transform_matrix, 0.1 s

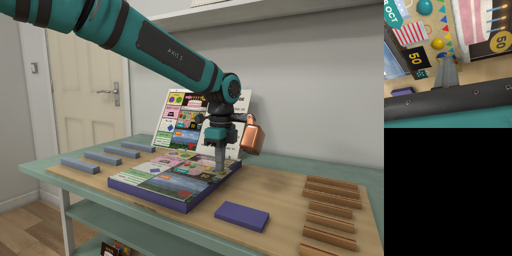R 624 -378 52, 0 0 -100, 96 -30 0, 0. Camera -8 -464 288, 95 26 -19, 26 -97 0
matrix: 0.296 0.955 0.001 0.624 0.955 -0.296 -0.003 -0.378 -0.002 0.001 -1.000 0.052; gripper: 0.000

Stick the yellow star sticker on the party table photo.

matrix: 0.296 0.955 -0.001 0.609 0.955 -0.296 0.000 -0.383 -0.001 -0.001 -1.000 0.062
